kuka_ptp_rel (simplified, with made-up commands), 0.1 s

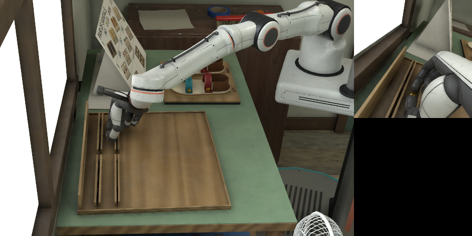R joints -56 77 26 -73 104 104, 632 555 13, 31 13 -94, 39 -92 0, 5, tips 26 47 155, 25 85 157, 9 62 105, -14 57 94, -31 55 85. Torso joints 533. Base. Camera 86 1765 923, 23 -81 -54, -96 -29 4

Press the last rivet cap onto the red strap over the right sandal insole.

PTP_REL {A1 -0.02, A2 0.05, A3 -0.06, A4 -0.01, A5 0.02, A6 -0.01}
GRIP(3.8)
SET_thumb({thumb_x -1.0, thumb_y 1.4, thumb_z 0.0})
SET_index({index_x 0.0, index_y -1.4, index_z 0.0})
